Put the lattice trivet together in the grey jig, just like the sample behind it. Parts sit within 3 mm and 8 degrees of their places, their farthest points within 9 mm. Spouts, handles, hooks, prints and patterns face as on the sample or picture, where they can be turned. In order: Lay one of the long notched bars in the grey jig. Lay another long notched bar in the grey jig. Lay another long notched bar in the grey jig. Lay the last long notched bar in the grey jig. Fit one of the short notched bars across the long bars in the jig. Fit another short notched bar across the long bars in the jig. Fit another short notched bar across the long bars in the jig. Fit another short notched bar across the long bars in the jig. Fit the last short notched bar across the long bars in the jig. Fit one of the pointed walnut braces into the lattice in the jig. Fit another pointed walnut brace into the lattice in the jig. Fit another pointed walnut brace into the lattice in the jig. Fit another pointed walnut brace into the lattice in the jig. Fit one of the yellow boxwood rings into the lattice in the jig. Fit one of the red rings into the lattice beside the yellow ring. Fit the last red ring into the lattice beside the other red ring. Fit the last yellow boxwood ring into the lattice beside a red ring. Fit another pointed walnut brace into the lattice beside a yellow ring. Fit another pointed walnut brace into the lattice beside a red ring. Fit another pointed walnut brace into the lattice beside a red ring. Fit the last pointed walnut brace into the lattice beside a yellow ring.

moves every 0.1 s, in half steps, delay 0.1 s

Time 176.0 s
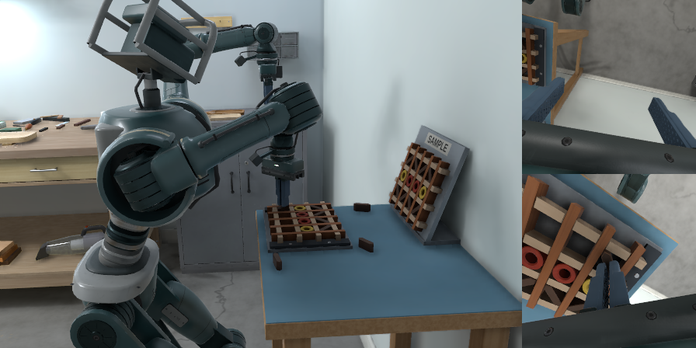C518 R511619541500600500427499569004e515542469 L504563606499600500497500600110e433520623

R500520500
R500520500
R500518500497500501500
R499516497
hold
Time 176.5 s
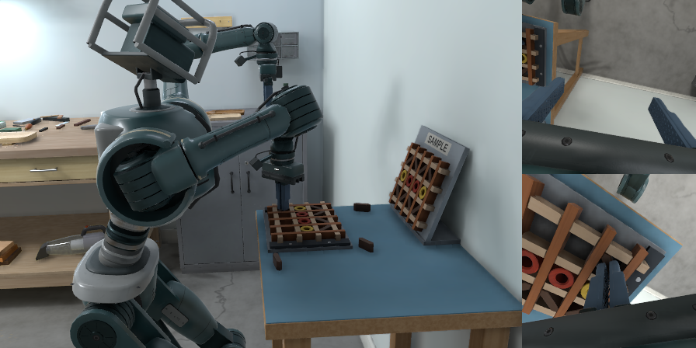C518 R511622541500600500427500569004e515543470 L504562606499600500497500600110e433520623

hold
R499496497
R498474493500498500517
R497448471500484500500e498468465
R494436445500470500500e499460438
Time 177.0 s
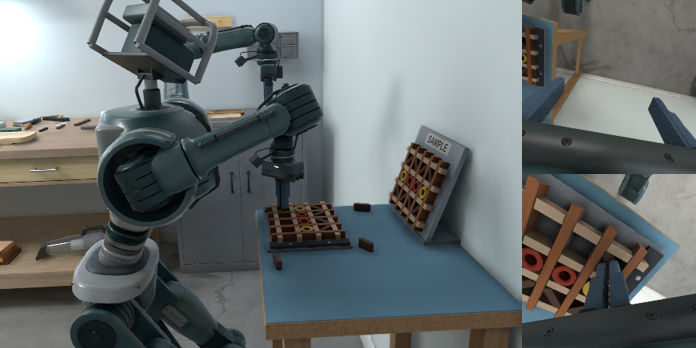C518 R511616539500600500424500565013e515540467 L504563606499600500497500600110e433520623

R491454418500462500500e502470416
R491476401500460500500e506486400
R490492397500460500500e503496397
R489498394499460502500e497500395
R489502394499460502500
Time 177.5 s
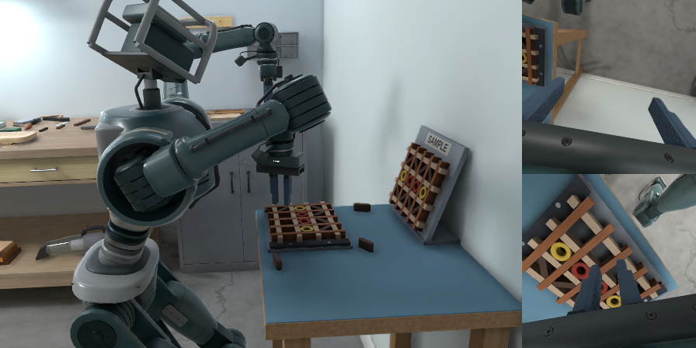C518 R508610512499600501405499532021e515536442 L504563606499600500497500600110e433520623

R489502392500460500500
R488502392498460499500
R489502394498462499500e465514394
R488510396498462499500e458518392
R489520400499462502500e453526399
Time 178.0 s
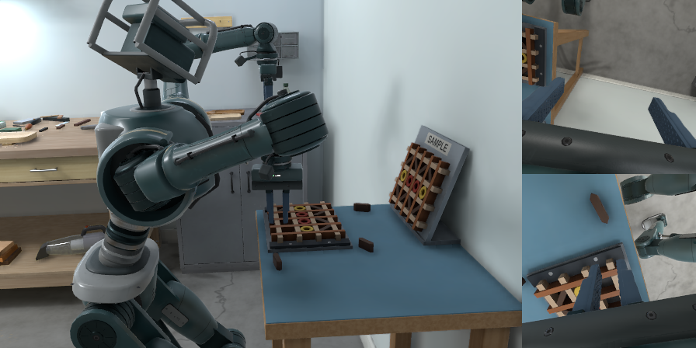C518 R505611487500600501400500501021e508540413 L504563606499600499497501600110e433520623

R493536425499466502500e468538429
R497544454498474499500e485534459
R498538480498486499500
R500526494
hold
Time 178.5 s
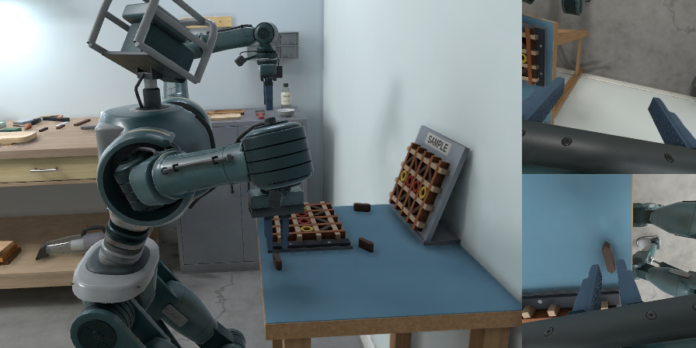C518 R504619476500600501402500481021e503547402 L504563606499600500497500600110e433520623

R500504500
hold
hold
R500512500500498500500
R500524500
R500528500
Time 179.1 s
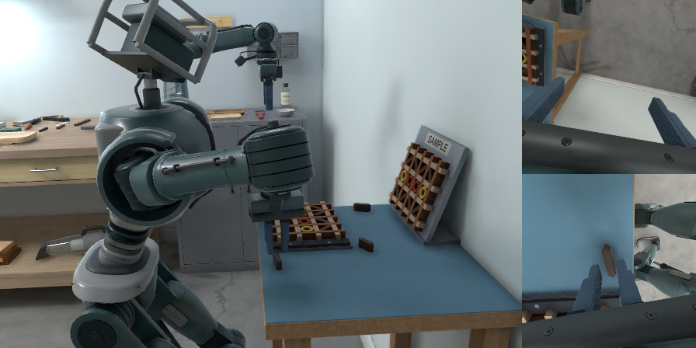C518 R504622476499600501402500481021e504549403 L504563606499600500497500600110e433520623

R500522500
R500514500
hold
hold
R499498502500500500479
hold
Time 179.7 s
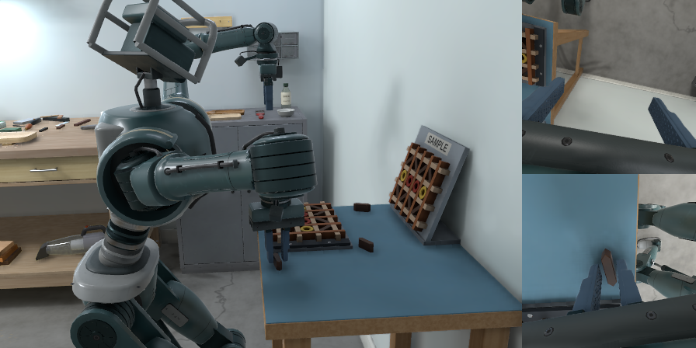C518 R504626476499600501402500481021e505550403 L504563606499600500497500600110e433520623

R500500500
hold
hold
hold
R500474500
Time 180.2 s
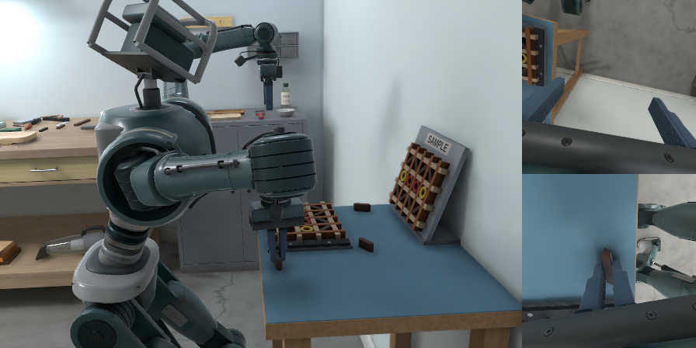C518 R504625476499600500402499481011e505550403 L504563606499600500497500600110e433520623

R501448504499498502500
R503434527499488502500
R507436553501476503500e517460547
R510454580504470501500e532468571
R513476596504468501500e543482587
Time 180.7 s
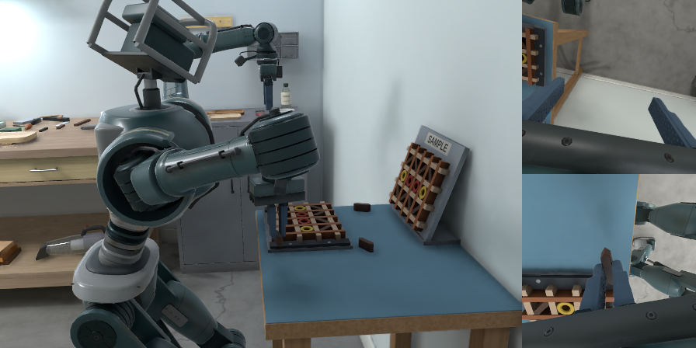C518 R505611485498600501405499467011e508542411 L504563606499600500497500600110e433520623

R513492602504468501500e546498597
R514498603504470501500e540504597
R514500605506470502500e532508596
R514502603506470502500e524508593
R514504603506470502500
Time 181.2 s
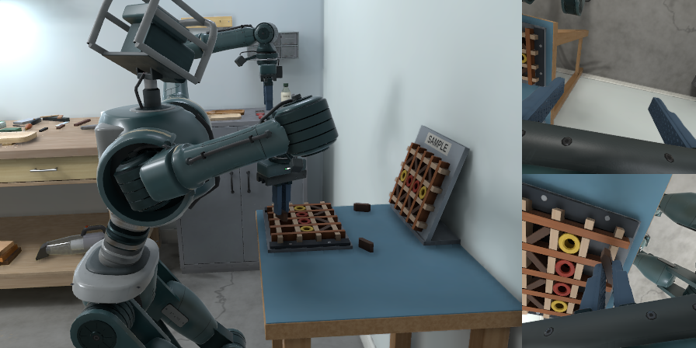C518 R509610512496600503418498443011e517543436 L504563606499600500497500600110e433520623

R513508600504470499500
R512518581504474499500
R510526556504480499500
R505524527
R503520510
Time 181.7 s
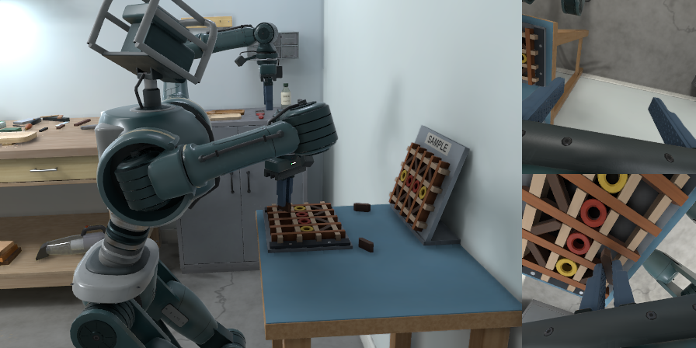C518 R511615530494600505431500427011e520549453 L504563606499600500497500600110e433520623

R502512501
R500508500500500500500
hold
hold
hold
R499504497
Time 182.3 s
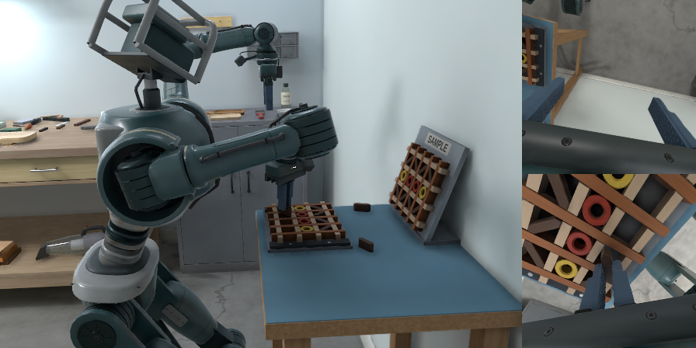C518 R512617530495600506431500427011e520550453 L504563606499600500497500600110e433520623

R499508497
R501508498498498499500
R503504499496498499500
R503500499494500494500
R500502500493500491500
